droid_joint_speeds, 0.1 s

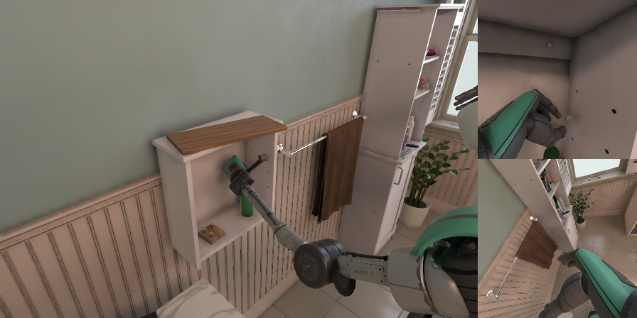R joints 88 142 -41 127 111 -78 105, 245 -481 431, 74 36 -57, 12 -90 -41, 96, tips 15 -12 123, 21 106 124, 4 106 125, -13 107 122, -28 104 102. L joints 57 3 -19 50 62 -36 -2, 745 15 174, 29 -73 -62, -91 0 -42, 7, tips 15 -31 124, 15 -63 126, 6 -43 74, -10 -40 66, -21 -40 59. Torso joints 325. Camera 46 685 704, 66 -60 -45, -68 -73 -2

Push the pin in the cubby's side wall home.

[0.00, 0.00, 0.00, 0.00, 0.00, 0.00, 0.00, 0.00, 0.000, 0.000, 0.000, 0.000, 0.000, 0.000, 0.000, 0.000, 0.000, 0.000, 0.000, 0.000, 0.000, 0.000, 0.000, 0.00, 0.00, 0.00, 0.00, 0.00, 0.00, 0.00, 1.00, 0.000, -0.026, 0.000, 0.006, 0.029, 0.000, 0.000, 0.000, 0.000, 0.000, 0.000, 0.000, 0.000, 0.000, 0.000, 0.000]
